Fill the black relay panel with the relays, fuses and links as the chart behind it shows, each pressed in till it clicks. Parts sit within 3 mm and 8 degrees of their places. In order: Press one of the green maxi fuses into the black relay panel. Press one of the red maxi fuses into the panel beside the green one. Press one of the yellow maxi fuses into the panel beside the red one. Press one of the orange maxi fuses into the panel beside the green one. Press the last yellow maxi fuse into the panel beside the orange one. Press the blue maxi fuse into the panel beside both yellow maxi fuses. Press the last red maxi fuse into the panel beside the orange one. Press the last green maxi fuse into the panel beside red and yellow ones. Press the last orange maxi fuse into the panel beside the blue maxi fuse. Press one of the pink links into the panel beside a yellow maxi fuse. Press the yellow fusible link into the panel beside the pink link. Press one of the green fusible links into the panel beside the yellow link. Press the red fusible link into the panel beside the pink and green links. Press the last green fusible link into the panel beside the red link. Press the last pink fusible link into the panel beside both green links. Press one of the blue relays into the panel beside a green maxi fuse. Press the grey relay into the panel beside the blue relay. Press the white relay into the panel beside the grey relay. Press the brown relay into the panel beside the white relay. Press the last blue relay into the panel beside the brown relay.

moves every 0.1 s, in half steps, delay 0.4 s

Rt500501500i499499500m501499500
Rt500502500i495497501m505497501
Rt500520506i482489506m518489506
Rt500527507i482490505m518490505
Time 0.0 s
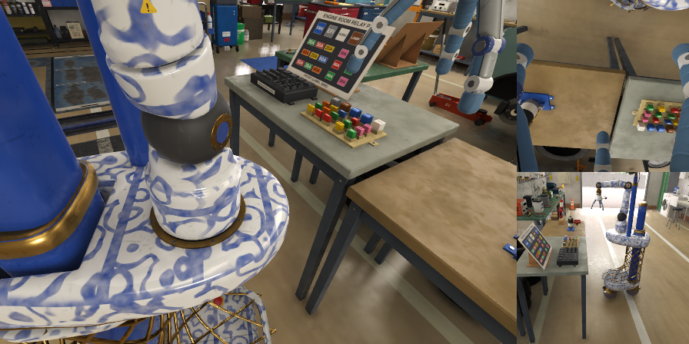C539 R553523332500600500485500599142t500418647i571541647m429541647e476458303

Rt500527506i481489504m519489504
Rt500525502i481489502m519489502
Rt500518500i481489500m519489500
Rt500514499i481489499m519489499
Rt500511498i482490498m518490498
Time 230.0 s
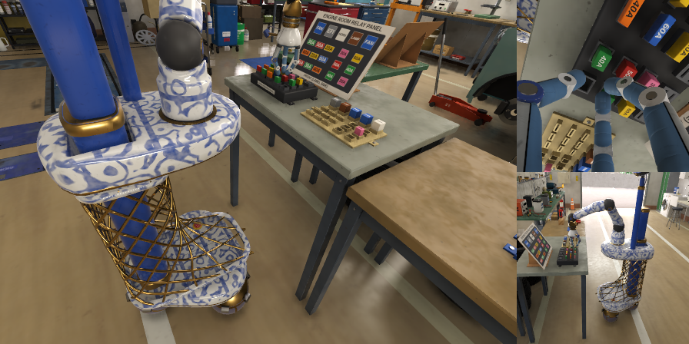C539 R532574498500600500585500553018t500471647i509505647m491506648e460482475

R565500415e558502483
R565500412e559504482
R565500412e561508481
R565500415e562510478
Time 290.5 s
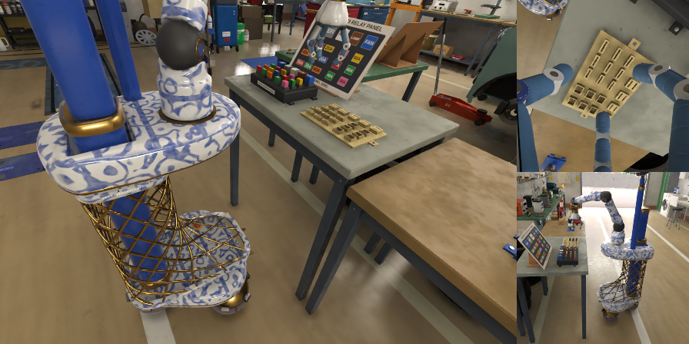C539 R554550455499600501584500554069t500457647i537522647m463521647e476470457

hold
hold
hold
hold
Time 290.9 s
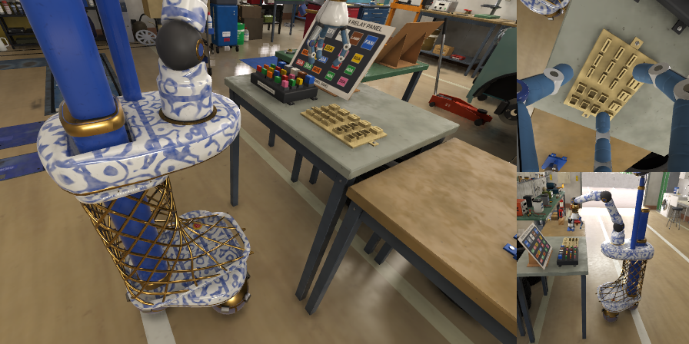C539 R554550454499600501584501554069t500457647i537522647m463521647e476470456

hold
hold
hold
hold
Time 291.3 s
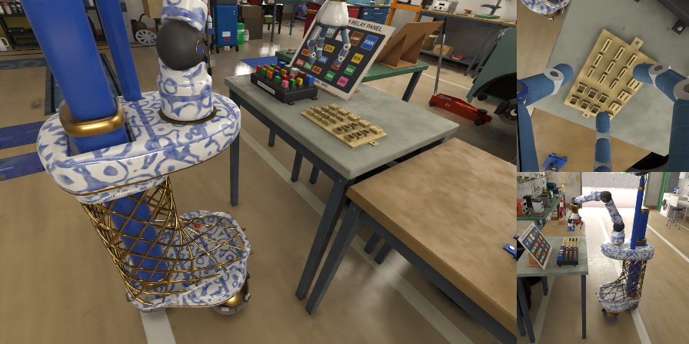C539 R554550454499600501584501554069t500457647i537522647m463521647e476470456

done
